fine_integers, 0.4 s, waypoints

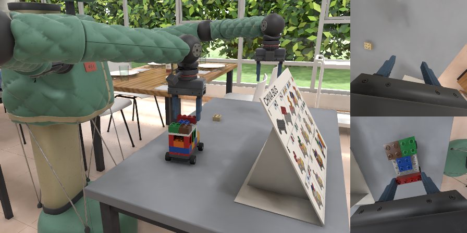R 653 -274 869, -1 0 -100, -100 3 0, 62. L 897 102 926, 0 0 -100, 100 -4 0, 67. Base. Camera 874 -1083 1154, -29 90 -32, 95 30 -2
65268,-27384,86926,21815,-22528,-22,6229,89679,10201,92627,22596,21771,31,6739,0,0,0

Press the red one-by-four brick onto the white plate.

65370,-27309,86413,21813,-22529,-15,5229,89649,10208,92656,22596,21770,31,6739,0,-1,1
